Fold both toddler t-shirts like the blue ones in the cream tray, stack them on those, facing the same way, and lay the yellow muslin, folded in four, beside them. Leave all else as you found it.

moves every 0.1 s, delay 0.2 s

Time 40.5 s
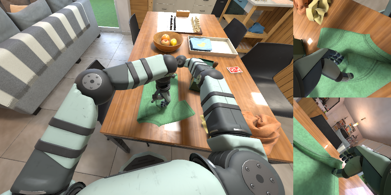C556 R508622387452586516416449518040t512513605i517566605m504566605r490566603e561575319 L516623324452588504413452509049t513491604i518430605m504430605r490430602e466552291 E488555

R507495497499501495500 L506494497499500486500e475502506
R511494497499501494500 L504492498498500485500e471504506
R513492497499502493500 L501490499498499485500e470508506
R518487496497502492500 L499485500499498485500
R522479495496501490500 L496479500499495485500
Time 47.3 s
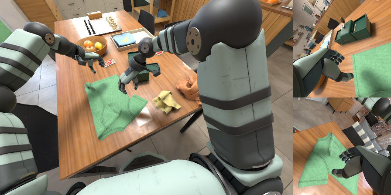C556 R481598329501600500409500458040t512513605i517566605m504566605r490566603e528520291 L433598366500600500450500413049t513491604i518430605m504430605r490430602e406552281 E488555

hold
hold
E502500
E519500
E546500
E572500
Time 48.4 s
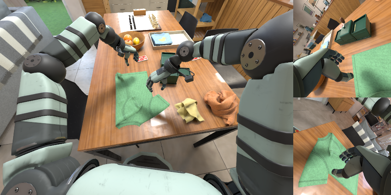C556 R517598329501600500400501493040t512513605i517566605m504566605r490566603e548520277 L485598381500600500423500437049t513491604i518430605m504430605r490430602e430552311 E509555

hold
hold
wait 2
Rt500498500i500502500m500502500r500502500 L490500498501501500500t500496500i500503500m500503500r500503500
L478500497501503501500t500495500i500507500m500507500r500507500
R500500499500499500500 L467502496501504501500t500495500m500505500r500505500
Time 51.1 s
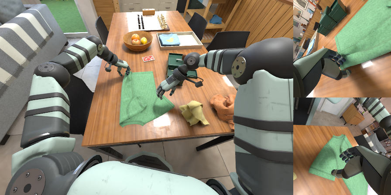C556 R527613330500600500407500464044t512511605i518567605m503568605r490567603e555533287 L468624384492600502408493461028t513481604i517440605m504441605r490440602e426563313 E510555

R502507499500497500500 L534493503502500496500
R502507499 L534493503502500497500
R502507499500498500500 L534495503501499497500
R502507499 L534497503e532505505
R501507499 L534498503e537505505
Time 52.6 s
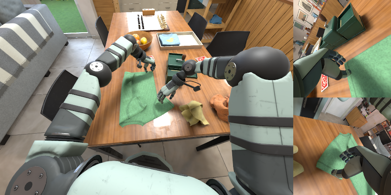C556 R528622330500600500408500460044t512511605i518567605m503568605r490567603e555537290 L505622389498600505408500460028t513481604i517440605m504441605r490440602e457565316 E510555

R499505499 L500506496
R499507499 L500508496501501500500
R499507499 L500507497
R499507499500501500500 L500507496
R500506499 L500506496
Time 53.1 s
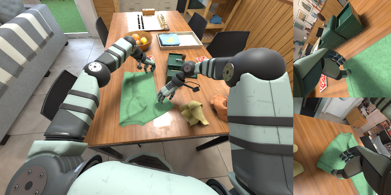C556 R528624330500600500408500460044t512511605i518567605m503568605r490567603e554539291 L505624389498600505408500461028t513481604i517440605m504441605r490440602e456566317 E510555

R500504499 L500503497
hold
hold
hold
hold
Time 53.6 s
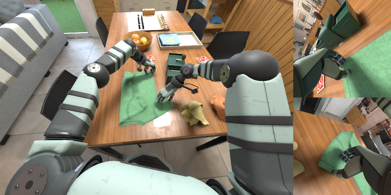C556 R527627330500600500408500461044t512511605i518567605m503568605r490567603e554540291 L505626388498600505408500461028t513481604i517440605m504441605r490440602e455567317 E510555

hold
L500500496
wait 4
R500500499 L500500498
R500501499 L500501498
R500502499 L500502498
R500503499 L500503498
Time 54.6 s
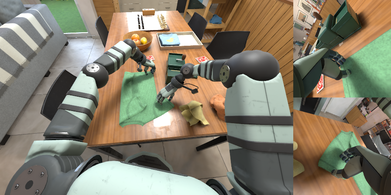C556 R527627330500600500408500461044t512511605i518567605m503568605r490567603e554540291 L505627388498600505408500461028t513481604i517440605m504441605r490440602e454568317 E510555

R500502498 L500503498
R500502498 L500503498
R500502499 Lm500499500
hold
Lt500500501
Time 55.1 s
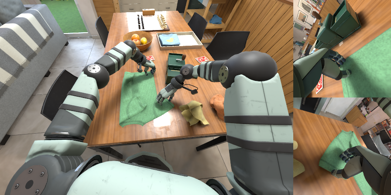C556 R527628330500600500408500461044t512511605i517567605m504567605r490567603e554541292 L505628388498600506408501461028t513481604i517441605m504441605r490440602e455568317 E510555

hold
Lm499499500
L499503498
hold
R500502499t500502499i500499500m500499500r500498500 Lt501497500i500501500m500501500r500502500
R499502499t500506500i500495500m500495500r500495500 L498503498t500494500i500504500m501505500r500505500
R498502498 L497503497r500505500
R498502498i500495500r500494500 L497503497t500494499i500504500m500505500r500505500
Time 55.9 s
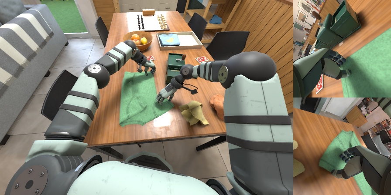C556 R527628331500600500408500461042t512512604i518566605m504566605r490566603e554541292 L505628388498600506408500461026t512480605i517442605m503441605r490442602e454568318 E510555

R498502498t500504500i500495500m500495500r500494500 L498503498t501494499i500504500m500505500r500505500
R498502498t500504500i500495500r500494500 L498503498t501494500i500504500m500505500r500505500
R498502498t500504500m500496500r500494500 L497502497i500504500m500505500r500505500
R498502498t500505500i500495500m500496500r500494500 L496503497t500496500i500505500m500505500r500505500
R497502498t500505500i500495500m500496500r500494500 L497503497t500495500i500505500m500505500r500505500
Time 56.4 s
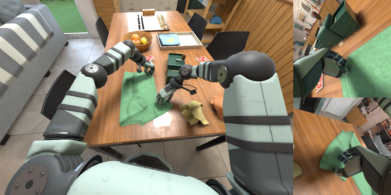C556 R526628330500600500408500461030t512517605i517560605m504560605r490557603e553541292 L504628388498600506408500461012t512473605i517448605m503449605r490449602e452568318 E510555

R497502498t500505500m500496500r500494500 L497502497t501495500i500505500m500505500r500506500
R498502498t500505500i500495500m500496500r500494500 L497503498t501495500i500505500m500505500r500506500
R498502498t500506500i500495500m500496500r500494499 Lt501495500i500506500m500505500r500506500
R498502497i500495500m500496500r500494499 Lt501494500i500506500m500506500r500506500
R497502497t501506500i500495500m500496501r500494500 Lt500493499i500508498m500506499
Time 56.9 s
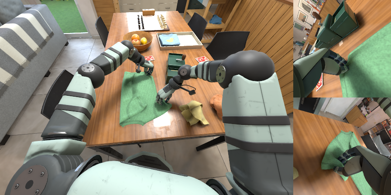C556 R524628329500600500408500461017t512523605i517553605m504553605r490547602e552540292 L503628387498600506408501461002t512468605i518453606m503455606r490458603e450568318 E510555

R497502498t501506500i500495500m500496501 L498503498t501497499i500508498m500503499
R497502498t501506500i500495500m500496500r500495500 Lt502481493i499512496m501507496
R498502498t500506500i500495500m500495500r500495500 Lt504467485i498519492m501511494
Rt500506500i500494500m500495500 Lt506458475i497524487m501514492
Rt500507499i500494499m500495500
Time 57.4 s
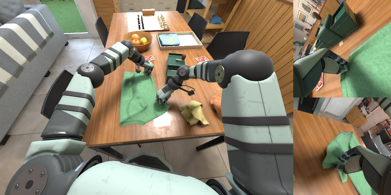C556 R523628329500600500408500461004t513530605i517546606m504547605r490540603e551540291 L503627387498600506408501461000t512468606i518456606m502457606r490461603e450568318 E510555

R500502499t500508500i500493499m500495500 Lt507458475i497524487
Rt500504499i500494498m500494500
Ri500498499m500494499 Li497525487
Rt501515496i499493498m500496498
Rt503531488i498486493m501493495
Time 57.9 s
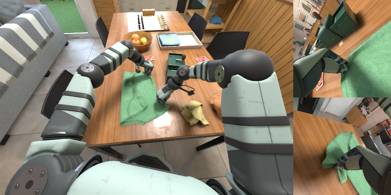C556 R523627329500600500408500461000t513529606i518542606m503542606r490538603e551539291 L503627387498600506408501461000t513467606i518455606m504456607r490461603e450568318 E510555

Rt505543478i497479489m501490493
R500502499t506544475i497476487m501488492
hold
Rm501488493
hold
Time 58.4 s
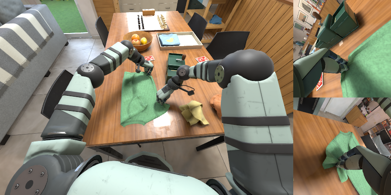C556 R523628329500600500408500461000t513534606i518545606m503543606r490538603e551539291 L503627387498600506408501461000t512468606i518456606m504456607r490461603e450568318 E510555

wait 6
R500502499e509500500
Re518498499
Re522498498
Re523499498
Re523500498
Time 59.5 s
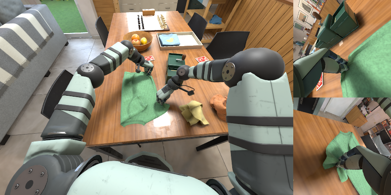C556 R523627329500600500408500461000t513534606i518545606m503543606r490538603e556538290 L503627387498600506408501461000t512468606i518456606m504456607r490461603e449568318 E510555

Re522502499
R499502499e521504499
R499502499500499500500e520506499
Re519508500
Re518509500
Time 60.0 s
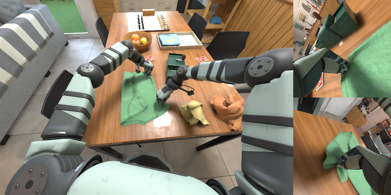C556 R523628329500600500408500461000t513534606i518545606m503543606r490538603e568538289 L503628387498600506408501461000t512468606i518456606m504456607r490461603e449568318 E510555

Re517511501
Re516513501
R499501499e515515502
R498498499e510510501 L499502498
R497493499 L498500499
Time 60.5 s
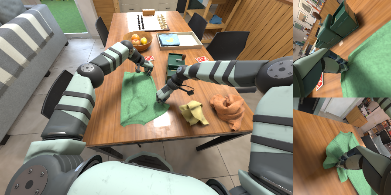C556 R523628329500600500408500461000t513534606i518545606m503543606r490538603e576543289 L503627387498600506408501461000t512468606i518456606m504456607r490461603e449568318 E510555

R494487499500501500500 L497497499500501499500
R491482499500502500500 L496493498500502498500
R489482498500502500500 L495491498501502497500
R488484497500502500500 L494491498501502497500
R485487497501503499500 L494493498501502496500
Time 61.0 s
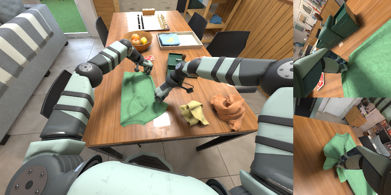C556 R519620328500600499407500463000t513534606i518545606m503543606r490538603e577540287 L501625387501600506407504463000t512467606i518456606m504456607r490461603e447567317 E510555

R483488497501503498500 L494494498502502495500
R481489496501504497500 L493495497502502494500
R479490495501505497500 L492495497502502494500
R479493496502505496500 L492496497502502493500
R479495496502505496500 L492497498503502493500
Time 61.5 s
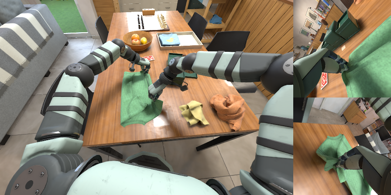C556 R510615327504600501405504469000t513534606i518545606m503543606r490538603e573536286 L498622387510599509407513466000t512467606i518455606m504456607r490461603e439568316 E510555

R479498496501505495500 L492499498503502493500
R479501496501504495500 L492499498503502492500
R478503496502504495500 L491500498502502492500
R478503496502505494500 L491500498502502492500
R479505496502504494500 L491501497503502492500
